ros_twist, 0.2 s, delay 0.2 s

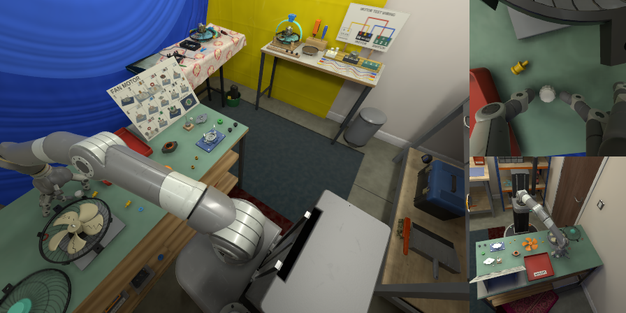R 759 277 23, 0 0 -100, 16 99 0, 47, tips 0 -37 176, 30 120 161, 0 33 178, -30 121 160. Base. Camera -14 100 777, 37 -46 -81, -78 -63 0

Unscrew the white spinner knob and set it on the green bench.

twist: {linear: {x: 0.003, y: -0.001, z: 0.017}, angular: {x: 0.00, y: 0.00, z: 0.00}}
gripper: {position: 0.021}
thumb: {thumb_x: 0.000, thumb_y: -0.009, thumb_z: 0.001}
index: {index_x: 0.000, index_y: 0.019, index_z: -0.015}
middle: {middle_x: 0.000, middle_y: 0.016, middle_z: 0.002}
ring: {ring_x: 0.000, ring_y: 0.011, ring_z: -0.010}
cmd_vel: {linear: {x: 0.000, y: 0.000}, angular: {z: 0.00}}
